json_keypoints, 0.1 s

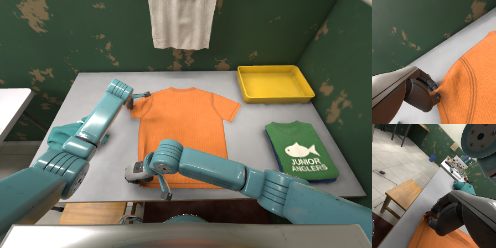R 285 149 12, 0 0 -100, 7 100 0, 2, tips 17 43 119, 21 58 122, 4 62 122. L 615 254 13, 0 0 -100, -88 -48 0, 2, tips 17 -43 119, 21 -59 122, 4 -63 122. Base. Head 0 56. Camera 131 0 594, 56 0 -83, 0 -100 0
{"right": {"points": [284.6, 148.8, 132.5, 284.1, 137.8, 12.4, 285.6, 160.1, 12.5], "thumb": [16.8, 42.9, 119.3], "index": [21.1, 58.5, 122.4], "middle": [4.3, 62.2, 122.5]}, "left": {"points": [615.1, 253.5, 132.6, 605.3, 248.5, 12.6, 624.9, 259.3, 12.7], "thumb": [17.1, -43.3, 118.9], "index": [21.2, -58.8, 122.0], "middle": [4.0, -62.6, 122.2]}, "base": [0.0, 0.0, 0.000], "head": [-0.001, 0.978]}

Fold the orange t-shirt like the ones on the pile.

{"right": {"points": [284.8, 146.2, 129.5, 284.1, 135.9, 9.5, 285.5, 155.9, 9.4], "thumb": [17.7, 50.8, 116.8], "index": [20.1, 49.5, 120.4], "middle": [4.3, 58.2, 122.5]}, "left": {"points": [615.3, 253.6, 129.6, 606.3, 249.1, 9.6, 623.8, 258.7, 9.6], "thumb": [17.1, -47.9, 117.0], "index": [20.1, -51.9, 120.8], "middle": [4.0, -60.0, 122.4]}, "base": [-0.2, 0.0, 0.000]}
